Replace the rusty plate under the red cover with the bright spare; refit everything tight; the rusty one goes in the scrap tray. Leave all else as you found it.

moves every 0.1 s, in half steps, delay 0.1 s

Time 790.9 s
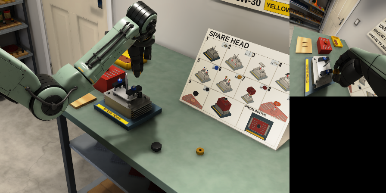C532 R492648528500600500499500600016t520539647i531575649m508574649r486551568e435627451

R488536518
R497550503
R499548498t500520493
R499536498
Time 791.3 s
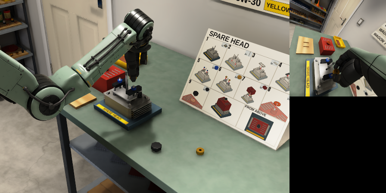C532 R490658530500600499498501600016t520539647i531575649m508574649r486551568e432628450

R500518500
hold
hold
R499502498t502519494
R499506498
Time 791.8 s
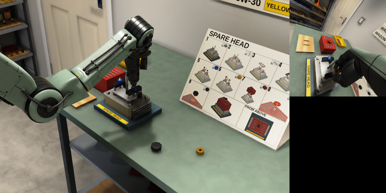C532 R491660530500600500498500600016t519540647i531575649m508574649r486551568e432629449

R499508498t501512497i499491498m500493498r500500499
R500508500i499492498m500494498
R498506501
R498504501500504500500t501513497i499494498m500495498
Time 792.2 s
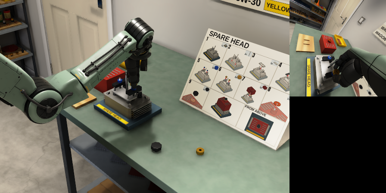C532 R491662530500600500498500600017t519538648i531574650m508574649r486551567e432629449

R498504501500532500500t501512496
R498504501500560500500t501514496i499493498
R496504501499572498500t502515496m499494498
R498502499499574498500i498491497
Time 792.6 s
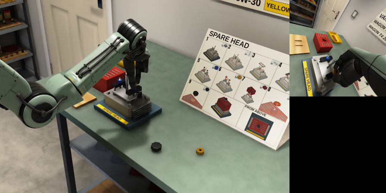C532 R490662530499600500528500596017t518539648i531575650m508575649r486551567e424634447

R498500499500572500500m500492497
R496500499500570500500i498492497m500493497
R496500499499570498500t503512496
R496500501499570498500t503511497m500494498
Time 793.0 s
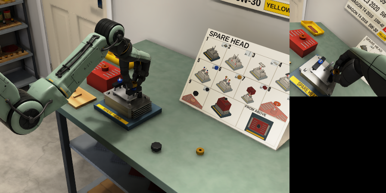C532 R490662530499600501574500567016t518539648i531575650m508575649r486551567e416637448

R494500502498570499500
R497500503498572501500t503514496i498491497m500492497
R497500505498574501500i498490497
R497500505498576499500
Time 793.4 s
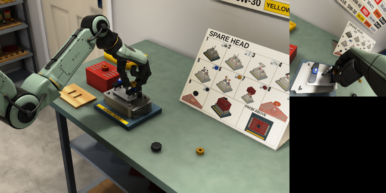C532 R490662530499600501598501519016t519539648i530575649m508575649r486551567e414634456

R497500503498578499500t503515495
R499498502500564500500
R499498502500534500500
Rt503516495i499490497
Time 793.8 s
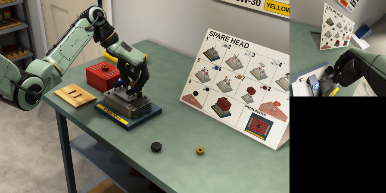C532 R490662531500600501595500469016t519539648i530575649m508574649r486551567e416628465

hold
hold
R501500502t501509497i499494498m500495498
R502500501500496500500t500501500i499499500m500499500
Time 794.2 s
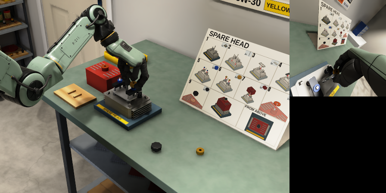C532 R490662531500600500595500468016t519539648i531575649m508574649r486551567e416628465

R500500500500466500500t500499500i500501500m500501500
R500500500500434500500
R499500498500424500500t500500499i500501500m500501500
R499500498500424500500t500499500i500501500m500501500
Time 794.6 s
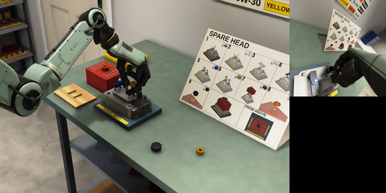C532 R490662531500600499600500508020t520537648i531577650m508576649r486551567e415633457

R500500500502426499500t500497500i499503500m500503500
R502500499502428499500i499503500m500503500
R501500498502428499500i500502500
R501500498502430501500t500498500r500498505
